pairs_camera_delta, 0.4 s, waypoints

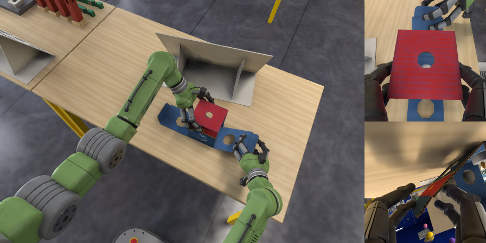R 244 79 849, 6 -59 81, -94 -30 -15, 36, tips 19 -25 147, 18 28 147, -18 25 147, -18 -27 147. L 75 -20 852, 54 61 58, -44 79 -42, 98, tips 19 58 148, 18 -56 147, -18 -55 147, -18 58 146. Base. Camera 851, 1 -46 -89

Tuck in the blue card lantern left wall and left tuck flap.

R: position x=-23 y=-10 z=+2 rotation rx=+1.5 ry=+10.4 rz=-16.2 grip=-3 thumb thumb_x=+0 thumb_y=+0 thumb_z=+0 index index_x=+0 index_y=-3 index_z=-1 middle middle_x=+0 middle_y=+0 middle_z=+0 ring ring_x=+0 ring_y=+3 ring_z=-1 | L: position x=-1 y=+2 z=+2 rotation rx=+0.1 ry=-0.1 rz=+0.3 grip=-15 thumb thumb_x=+0 thumb_y=-10 thumb_z=+1 index index_x=+0 index_y=+21 index_z=+0 middle middle_x=+0 middle_y=+22 middle_z=+0 ring ring_x=+0 ring_y=-25 ring_z=+1 | base forward=+0 left=+0 turn_left=+0.0
